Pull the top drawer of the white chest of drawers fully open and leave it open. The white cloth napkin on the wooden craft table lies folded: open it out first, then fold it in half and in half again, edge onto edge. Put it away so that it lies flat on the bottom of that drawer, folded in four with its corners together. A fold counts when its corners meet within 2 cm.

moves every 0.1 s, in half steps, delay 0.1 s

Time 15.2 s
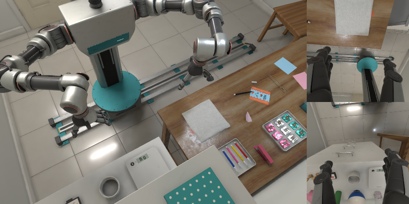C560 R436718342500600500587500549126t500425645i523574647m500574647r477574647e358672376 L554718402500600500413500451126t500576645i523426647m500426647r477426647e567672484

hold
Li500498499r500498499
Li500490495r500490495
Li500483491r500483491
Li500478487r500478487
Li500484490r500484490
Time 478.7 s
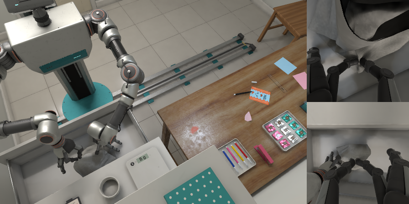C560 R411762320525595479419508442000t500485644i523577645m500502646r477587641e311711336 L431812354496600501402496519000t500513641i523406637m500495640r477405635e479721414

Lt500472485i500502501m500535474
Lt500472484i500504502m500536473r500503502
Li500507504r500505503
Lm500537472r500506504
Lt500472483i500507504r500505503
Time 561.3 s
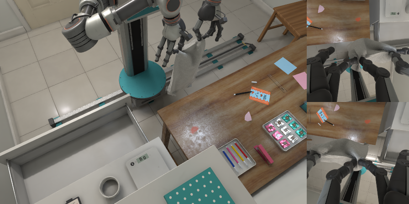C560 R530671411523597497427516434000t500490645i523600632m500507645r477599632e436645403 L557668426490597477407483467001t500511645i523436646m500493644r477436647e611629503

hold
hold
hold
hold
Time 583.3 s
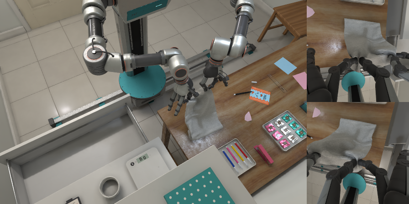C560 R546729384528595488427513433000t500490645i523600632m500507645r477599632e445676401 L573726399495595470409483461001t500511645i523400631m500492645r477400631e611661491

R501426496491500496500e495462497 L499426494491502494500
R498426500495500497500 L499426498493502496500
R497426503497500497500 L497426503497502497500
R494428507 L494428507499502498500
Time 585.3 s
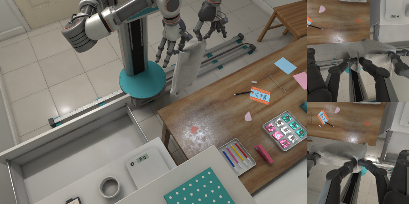C560 R530670410525597496427516434000t500490645i523600632m500507645r477599632e436644403 L557667425490597477408482464001t500511645i523400631m500492645r477400631e611630503

hold
hold
hold
hold
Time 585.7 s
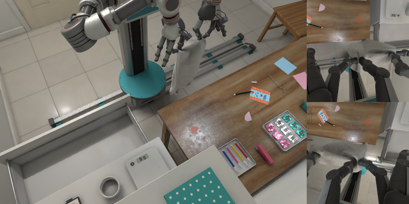C560 R530670410524597497427516434000t500490645i523600632m500507645r477599632e436644403 L557667425490597478408483464001t500511645i523400631m500492645r477400631e611629503

hold
hold
hold
hold
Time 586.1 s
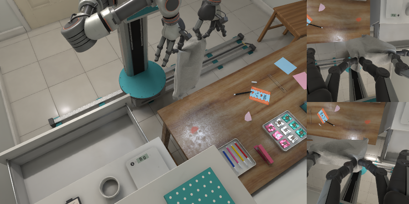C560 R530670410524597497427516434000t500490645i523600632m500507645r477599632e436644403 L557667425490597478408483464001t500511645i523400631m500492645r477400631e611630503

hold
hold
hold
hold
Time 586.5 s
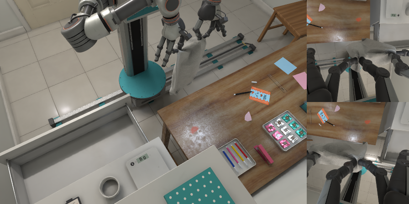C560 R530670410524597497427516434000t500490645i523600632m500507645r477599632e436644403 L557667425490597478408483464001t500511645i523400631m500492645r477400631e611630503

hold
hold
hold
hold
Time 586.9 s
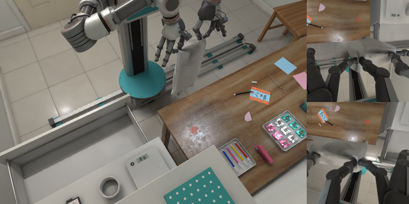C560 R530670410524597497427516434000t500490645i523600632m500507645r477599632e436644403 L557667425490597478408483464001t500511645i523400631m500492645r477400631e611630503

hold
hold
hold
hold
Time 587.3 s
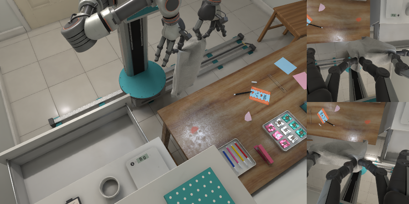C560 R530670410524597497427516434000t500490645i523600632m500507645r477599632e436644403 L557667425490597478408483464001t500511645i523400631m500492645r477400631e611630503

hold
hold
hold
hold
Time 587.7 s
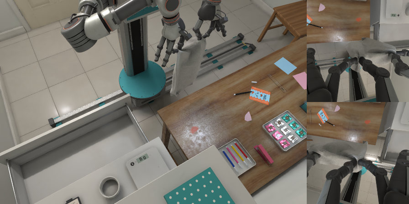C560 R530670410524597497427516434000t500490645i523600632m500507645r477599632e436644403 L557667425490597478408483464001t500511645i523400631m500492645r477400631e611630503

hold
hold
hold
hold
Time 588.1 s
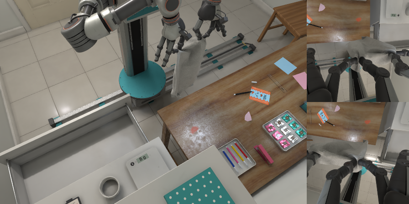C560 R530670410524597497427516434000t500490645i523600632m500507645r477599632e436644403 L557667425490597478408483464001t500511645i523400631m500492645r477400631e611630503

R511500482496500499500 L509500480497500497500
R522500462493500496500 L520500460493500496500
R527502451491500496500 L527502451489500495500
R529504449489502495500 L527504451489500493500
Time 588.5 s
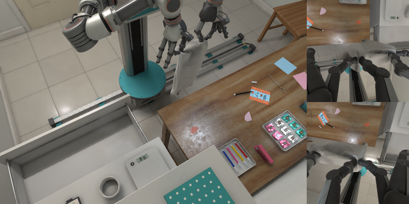C560 R532670407525597494427515434000t500490645i523600632m500507645r477599632e437645403 L559667421492597475408483465001t500511645i523400631m500492645r477400631e610630501

R528508453487502493500 L528506453489498493500e490498491
R525514457489500493500 L526514455489498493500
R523526465491500496500 L524526463489500493500
R522540470491502496500 L520540470491500496500
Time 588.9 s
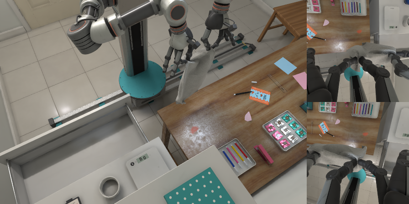C560 R538672396529595487427513433000t500490645i523600632m500507645r477599632e441647403 L565669411496595468407485465001t500511645i523400631m500492645r477400631e608631499

R520548476491502496500 L520548476493498496500
R517550480493500496500e497524495 L517548480493498496500
R518546478491500496500 L518546478493500496500
R519544472491502496500 L521544472491500496500
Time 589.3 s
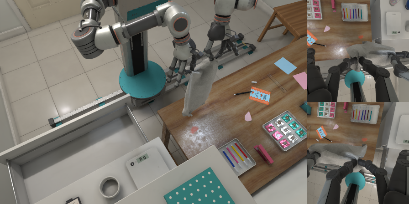C560 R543681390532593481427511433000t500490645i523600632m500507645r477599632e442652402 L569679405500593463407486466001t500511645i523400631m500492645r477400631e610635498

R522542468491502494500 L522542468491500496500
R523540465491502494500 L523540466491500494500
R521538464491500496500 L521538464491498494500
R521538466493500496500 L521538464491498496500
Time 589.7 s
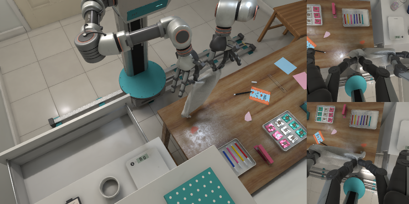C560 R548691383535590475427509433000t500490645i523600632m500507645r477599632e444658401 L574688398503590457407487467001t500511645i523400631m500492645r477400631e611640496

R521538466493502496500 L521538466493500496500
R521540466491502496500 L521540466493500496500
R521540466491500496500 L521538464493498496500
R519542466493500496500e510520500 L519540466493498496500
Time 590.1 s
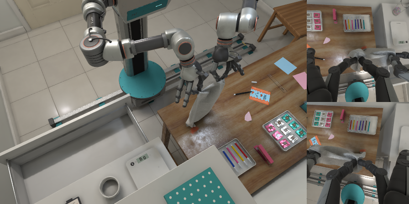C560 R553699375537588469426507433000t500490645i523600632m500507645r477599632e447664401 L579696390506588452406489467001t500511645i523400631m500492645r477400631e610646493

R519540466493502496500 L517540465493500496500
R519540466493502496500 L519540466493500494500
R518538467495502497500 L520538468493498494500
R516536469495500497500 L518536469493498496500
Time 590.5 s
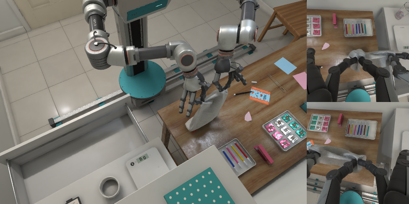C560 R557708368539585465426506433000t500490645i523600632m500507645r477599632e450669402 L584705382509585448406490467001t500511645i523400631m500492645r477400631e608651489

R514532475495500497500 L513530472
R511524480495502497500 L511524480496500499500
R505514489 L505512489
R501502496 L500504498
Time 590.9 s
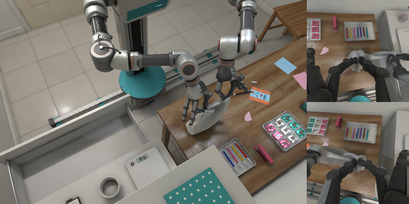C560 R560715362540583462426505433000t500490645i523600632m500507645r477599632e453673402 L587712376511583446406491466001t500511645i523400631m500492645r477400631e606656487

L500498502499500498500
hold
L500500500
hold
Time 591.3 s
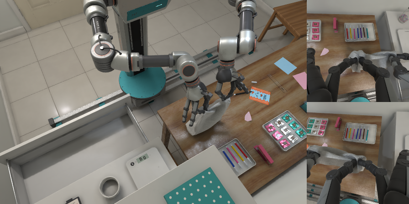C560 R560715361540583461426505433000t500490645i523600632m500507645r477599632e453674402 L587712376512583445406491467001t500511645i523400631m500492645r477400631e606656487

hold
R500500500
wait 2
R496484509502498500500 L494484507501500502500
R489464520503498503500e491472496 L489462520505500503500
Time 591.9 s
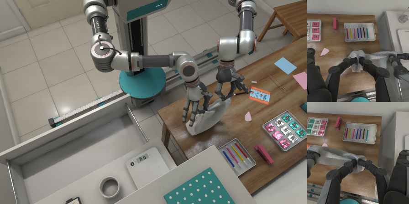C560 R560715361541583461426505433000t500490645i523600632m500507645r477599632e453674402 L587712376512583445406491467001t500511645i523400631m500492645r477400631e606657487

R483446529505500503500e484462496 L484446531505500503500
R481438536507500504500e486462499 L481438536507500504500e508478508
R481436536509498504500e488462499 L481436536509502504500e505456520
R481438534509498504500e489462501 L483438535507502506500e504450517
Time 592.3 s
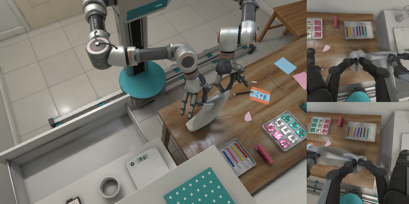C560 R557705367539585464426506433000t500490645i523600632m500507645r477599632e450667402 L584702382510585448406490466001t500511645i523400631m500492645r477400631e608651489

R479438536509498504500 L483436537507500506500
R480438540509498504500 L480438540509500504500
R477442544509500506500 L475442543511502505500
R474448547511500507500 L474450547513502507500
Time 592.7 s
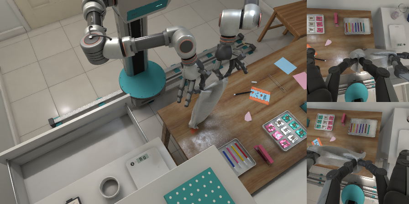C560 R553691375537588471427508432000t500490645i523600632m500507645r477599632e448659402 L579688390506588453407488466001t500511645i523400631m500492645r477400631e609642494

R473458551513498507500 L473458551513502507500
R470464554515498508500e483470504 L470464556513500507500
R467472558517498508500 L467472560514500510500
R466478564517498508500 L466480562516502510500
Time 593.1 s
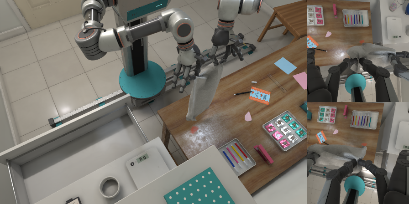C560 R546682387533592478427510433000t500490645i523600632m500507645r477599632e445653402 L573679401501592460407486466001t500511645i523400631m500492645r477400631e610636498

R466484564517500508500 L468484562517502508500
R466488562517500508500 L466490564517502508500
R466500562517498508500 L466502564516500510500
R466514562518498509500 L466514562516500510500
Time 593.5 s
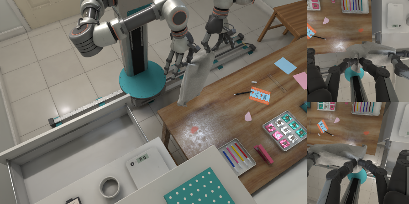C560 R538678401528595489426514434000t500490645i523600632m500507645r477599632e441650403 L565675415495595471408484465001t500511645i523400631m500492645r477400631e612634501

R470534554518498511500e484508498 L470532554518500511500e514510510
R476550546517498508500 L474550545516502510500
R481560536515500508500 L481562534515502508500
R485568527513500507500 L485568527513500505500
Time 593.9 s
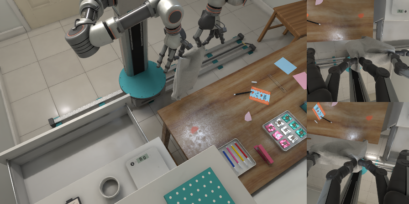C560 R531684413522598501426517434000t500489645i523600632m500507645r477599632e437652402 L558681428488597482409481463001t500511645i523400631m500492645r477400631e616636504

R488572522509500504500 L488572522509500504500
R492574517507500504500 L492574517507500504500
R493574513505500503500 L493574513505500503500
R496574509504500501500 L496574509503500503500
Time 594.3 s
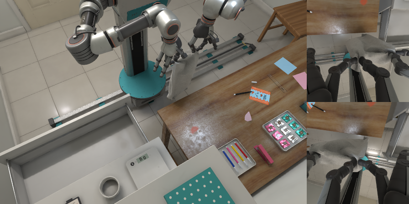C560 R529699418518598508426519436000t500489645i523600632m500507645r477599632e435660401 L555697433484598489409481462001t500511645i523400631m500492645r477400631e618644503

R497574505502500500500 L497574505e509534498
R497576503 L498574501e503528495
R500574502 L500574502
R500574502 L500576502
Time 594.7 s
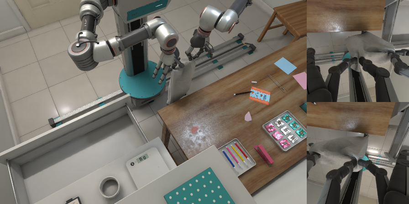C560 R528716420517598510425519436000t500489645i523600632m500507645r477599632e434669400 L555713434483598490410480462001t500511645i523400631m500492645r477400631e620652502

R500576502e498534501 L500576502
R500576500 L500574500
R501574496 L503574497
R504572491497500497500 L504572491498500500500
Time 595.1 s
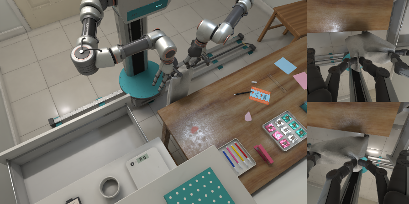C560 R528733420517598510425519436000t500489645i523600632m500507645r477599632e433677400 L554730435483598490410480462001t500511645i523400631m500492645r477400631e620661500

R512568478495500497500 L512568478495500497500
R519560466493500496500 L519560466493500496500e491522487
R526548455491500494500 L526548455491500496500e491518487
R530534446487500493500 L530534444487500493500
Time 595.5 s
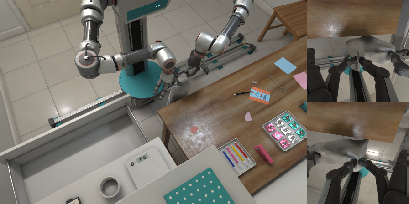C560 R530748415518598507426518435000t500489645i523600632m500507645r477599632e434686401 L557745430484598488409481463001t500511645i523400631m500492645r477400631e619668498

R532524438487502493500 L533524440487498493500
R534518436487502493500 L534516438487498493500
R535512434485502492500 L534512436487500493500
R535508434485500492500e522502501 L535508434485500492500
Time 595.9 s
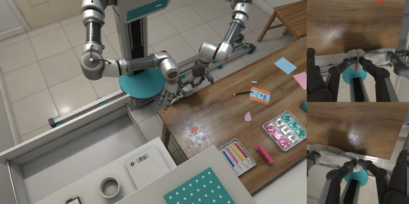C560 R537754403523597499426517434000t500489645i523600632m500507645r477599632e438689402 L564751417489597480409482464001t500511645i523400631m500492645r477400631e616672495

R535504434487500495500e529496501 L535504434485498492500
R537498435487502493500e531496501 L537502435487498493500
R537496435485502492500 L535498434487500493500
R535498434485502492500 L535498434485500492500
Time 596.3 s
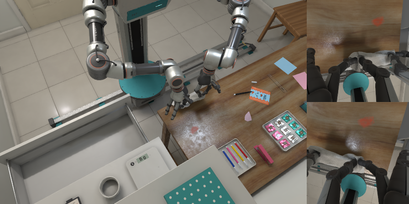C560 R545755388528596490427514433000t500489645i523600632m500507645r477599632e444689403 L572752403494595471408484465001t500511645i523400631m500492645r477400631e612674491

R535496434485502492500 L533496434485498492500
R537494435485502492500 L535494434485498492500
R537492435485502492500e533496506 L535492434486498490500
R536490437485502492500 L534490436486498490500
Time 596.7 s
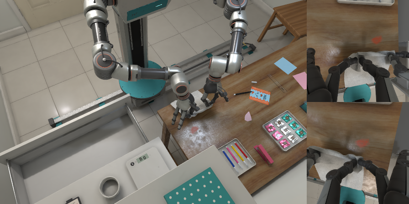C560 R553755374532592480427511433000t500489645i523600632m500507645r477599632e451690404 L580752388500592462407486466001t500511645i523400631m500492645r477400631e607677486

R533486440485502492500 L531488442485498492500
R528490447487502495500 L528488447487498493500
R523490456489502495500 L523490456489500493500
R519492466491502494500 L519494466491500496500
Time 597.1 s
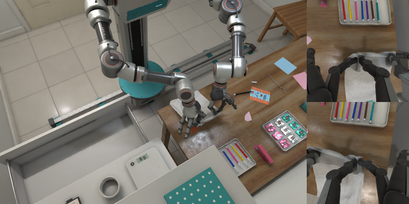C560 R561753361536589471427508432000t500489645i523600632m500507645r477599632e459690406 L588749375506588454407488466001t500511645i523400631m500492645r477400631e600679481

R512496478 L510496478
R506498493
R502498500498500500500
L500498500499500498500
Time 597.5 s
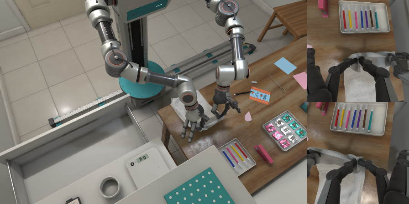C560 R564752356538587468426507433000t500489645i523600632m500507645r477599632e463690407 L590749370507587451406489467001t500511645i523400631m500492645r477400631e597680479

hold
L500500500
hold
hold
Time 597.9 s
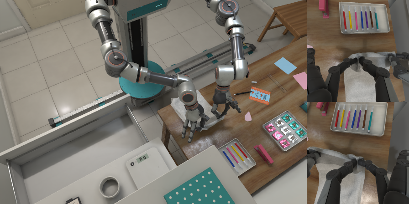C560 R564752356538586467426507433000t500489645i523600632m500507645r477599632e462691407 L590748370508586450406490467001t500511645i523400631m500492645r477400631e597680479

hold
R505498487496500499500 L507500487496498499500
R513498472495502497500 L514498475495498497500
R518500467493502496500e525496508 L516498469493500496500
R518498469491500496500 L516498467491500496500
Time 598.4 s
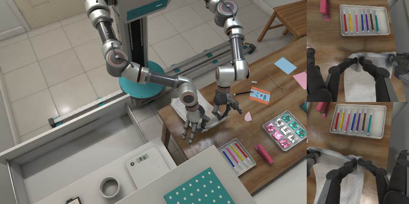C560 R565751353539585465426506433000t500489645i523600632m500507645r477599632e464691408 L592748368509585448406490466001t500511645i523400631m500492645r477400631e594681478

R515496471491500496500 L515500471493498494500
R514498477495502497500 L514498477495498495500
R507500487496502499500 L508498485
R503500497 L503500495498500500500
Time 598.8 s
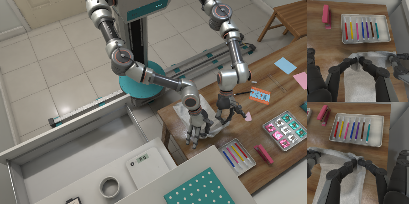C560 R569751347541582460426505433000t500489645i523600632m500507645r477599632e470691410 L595748361512582445406491466001t500511645i523400631m500492645r477400631e588684475

L500500500498500500500
R500500500
hold
hold
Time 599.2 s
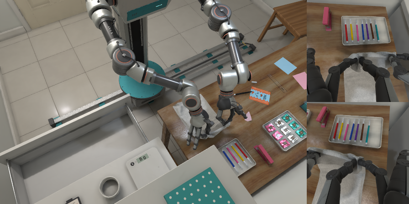C560 R569751346541582459426504433000t500489645i523600632m500507645r477599632e470691410 L595748361513582444406491466001t500511645i523400631m500492645r477400631e587684475

R496476509 L496476507
R491450518502500500500 L492450517501500502500
R486436523504500501500 L488434524
R486432525504498501500e467462482 L485430527504500501500
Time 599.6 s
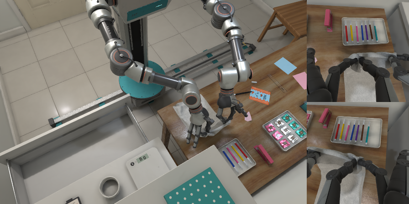C560 R568746348541582460426504433000t500489645i523600632m500507645r477599632e467689408 L595743362512582444406491466001t500511645i523400631m500492645r477400631e592679477

R486430523504498501500e471456483 L487430526506500501500
R486430523503500503500e474458487 L487432526505502503500
R485432527503500503500e478462488 L485432527
R485432529505500503500e480462491 L485430529503500503500
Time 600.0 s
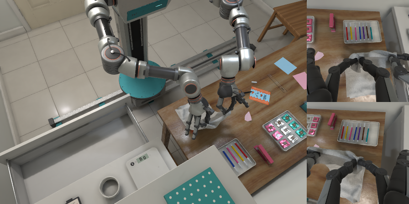C560 R565731353540583462426505433000t500489645i523600632m500507645r477599632e461680405 L591728368511583446406491466001t500511645i523400631m500492645r477400631e599668481

R484432531506498501500e480462491 L484432531505500503500
R482432531506498501500e477460492 L482434531505502503500
R482436533505500503500 L482436533505502503500
R481438534507500504500 L481436536507502504500
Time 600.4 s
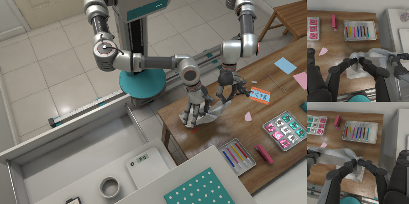C560 R561716360540585465426506433000t500489645i523600632m500507645r477599632e455672403 L588713375509585448406490466001t500511645i523400631m500492645r477400631e604658485

R480436538507498504500 L480436538507500504500e510452519
R478438538507498504500 L478438538507500504500
R478438538507500504500 L478440538507500504500
R480440538507500504500 L478440538507502504500
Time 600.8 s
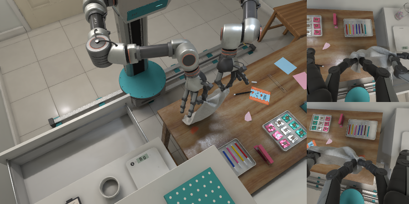C560 R556702368538587469426508433000t500489645i523600632m500507645r477599632e451664402 L583699383507587452407489466001t500511645i523400631m500492645r477400631e607648489

R480440538507498504500 L480440538507502504500
R478440540507498504500e485460502 L480440540507500504500
R473444541507498504500e487460503 L473442543507500506500
R469448544509498504500e481464503 L467448543509502506500
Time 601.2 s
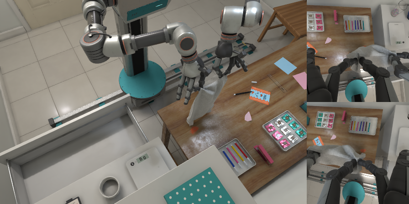C560 R551689377536590473427509433000t500489645i523600632m500507645r477599632e448657402 L579686392504590456407488466001t500511645i523400631m500492645r477400631e608641493

R462456546511500507500e479472503 L462458544511502507500
R457464547513500507500e475478502 L458466545513500507500
R452476546515498508500e471484501 L451474548515500508500
R447482547517498508500e467488500 L447482549515502508500
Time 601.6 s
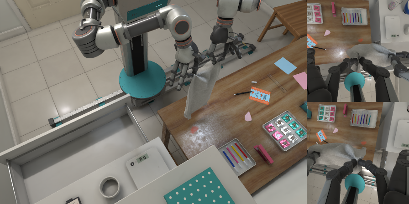C560 R543679387532593480427511433000t500489645i523600632m500507645r477599632e442651402 L570676402500593462407485466001t500511645i523400631m500492645r477400631e608635496

R445490548517498508500e465494500 L445490548517502508500
R443494546517500508500e463494501 L445494546517500508500
R443496546518500509500e465494502 L443496546516500510500
R445496546518498509500e467494502 L444496544516502510500
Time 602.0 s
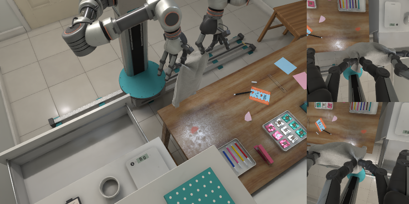C560 R531676398527596491426514434000t500489645i523600632m500507645r477599632e434649402 L558673412494596473408484464001t500511645i523400631m500492645r477400631e607632496

R451496541515498508500 L451496541515502508500
R456498535513500507500 L456496537513500507500
R464498528511500507500 L464496528511500507500
R474498522509498504500 L474498522507502504500
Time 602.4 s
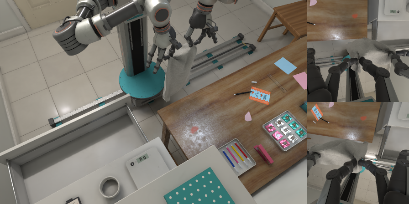C560 R520675407522598501426517435000t500489645i523600632m500507645r477599632e426648403 L546672422488598482409482463001t500511645i523400631m500492645r477400631e605632495

R487500511 L486500513503502503500
hold
R500500500501500502500 L500500498502500500500
L500500498
